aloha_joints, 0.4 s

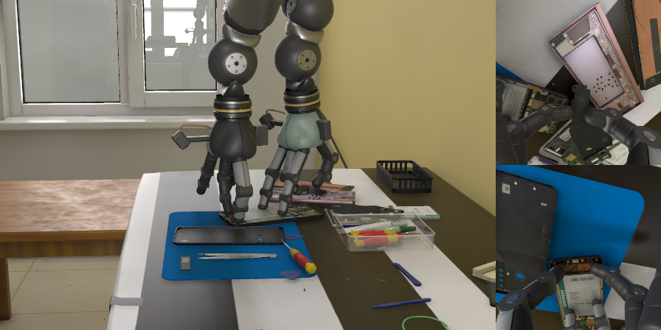R joints 75 -3 -113 95 -69 -17 80, 349 63 723, 0 -1 -100, -29 96 -1, 32, tips 0 -27 145, 23 101 131, 0 24 146, -23 100 131. L joints 79 25 -113 97 -67 -23 21, 486 143 730, 13 10 -99, 77 62 17, 13, tips 0 16 128, 23 -92 137, 0 -14 131, -23 -92 137. Torso joints 727. Base. Camera 307 -1061 1051, 6 97 -22, 100 -6 0
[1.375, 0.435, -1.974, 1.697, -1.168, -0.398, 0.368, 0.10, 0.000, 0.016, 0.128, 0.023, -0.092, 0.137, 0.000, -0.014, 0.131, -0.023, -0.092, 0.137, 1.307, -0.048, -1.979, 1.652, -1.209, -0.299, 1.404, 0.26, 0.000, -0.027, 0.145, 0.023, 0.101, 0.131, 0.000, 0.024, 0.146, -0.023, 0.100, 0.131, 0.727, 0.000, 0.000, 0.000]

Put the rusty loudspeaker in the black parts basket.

[1.373, 0.429, -1.979, 1.695, -1.170, -0.411, 0.375, 0.00, 0.000, 0.015, 0.128, 0.023, -0.092, 0.137, 0.000, -0.012, 0.130, -0.023, -0.091, 0.138, 1.302, -0.049, -1.984, 1.645, -1.205, -0.302, 1.399, 0.12, 0.000, -0.013, 0.140, 0.023, 0.096, 0.135, 0.000, 0.004, 0.139, -0.023, 0.096, 0.135, 0.726, 0.000, 0.000, 0.000]
